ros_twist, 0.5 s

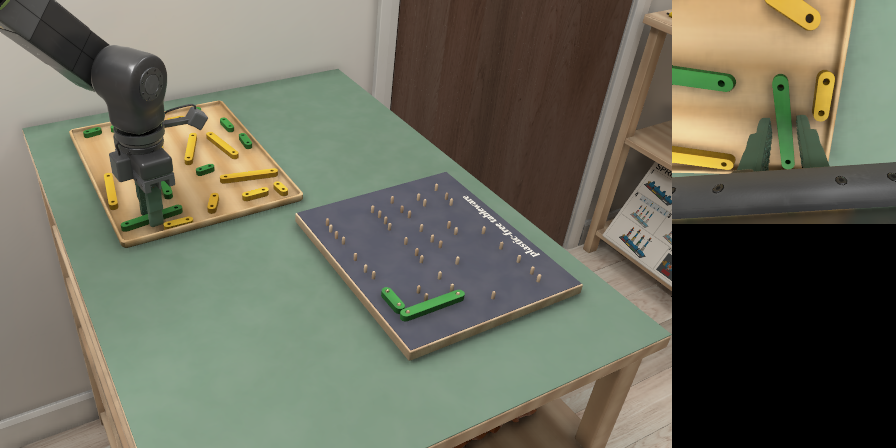R 522 -111 20, 0 0 -100, -53 -85 0, 24. Base. Camera -186 -702 654, 75 30 -59, 39 -92 3

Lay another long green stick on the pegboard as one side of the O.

twist: {linear: {x: 0.000, y: 0.000, z: 0.018}, angular: {x: 0.00, y: 0.00, z: 0.00}}
gripper: {position: 0.000}
cmd_vel: {linear: {x: 0.000, y: 0.000}, angular: {z: 0.000}}
